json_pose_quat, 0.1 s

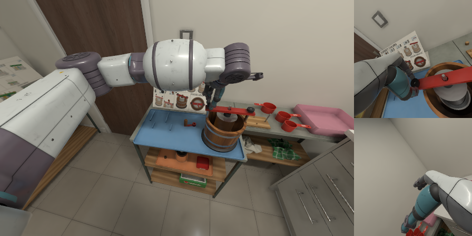R 458 -625 472, 94 29 -19, 34 -89 30, 119, tips 21 -14 152, 30 130 154, 6 130 155. L 711 -62 248, 1 4 -100, -95 -31 -2, 14, tips 21 -33 153, 24 -79 155, 9 -56 87. Base. Head 10 43. Camera 221 14 586, 72 12 -68, 17 -99 0
{"right": {"position": [0.458, -0.625, 0.472], "rotation": [0.002, 0.735, 0.234, 0.637], "gripper": 0.119, "thumb": [0.021, -0.014, 0.152], "index": [0.030, 0.130, 0.154], "middle": [0.006, 0.130, 0.155]}, "left": {"position": [0.711, -0.062, 0.248], "rotation": [0.018, -0.808, 0.589, 0.009], "gripper": 0.014, "thumb": [0.021, -0.033, 0.153], "index": [0.024, -0.079, 0.155], "middle": [0.009, -0.056, 0.087]}, "base": [0.000, 0.000, 0.000], "head": [0.171, 0.748]}

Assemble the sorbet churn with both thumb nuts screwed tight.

{"left": {"gripper": 0.000, "thumb": [0.019, -0.050, 0.149], "index": [0.026, -0.062, 0.150], "middle": [0.009, -0.056, 0.086]}}
